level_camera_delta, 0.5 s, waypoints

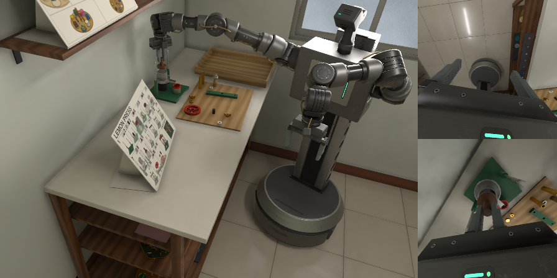R -215 803 1694, 0 100 0, 82 0 57, 19. L 381 767 931, 0 100 0, -79 0 61, 110. Base. Camera 1001, 3 62 78, 100 -5 0

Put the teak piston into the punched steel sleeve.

R500532501500500500481 L500500500 B500500500
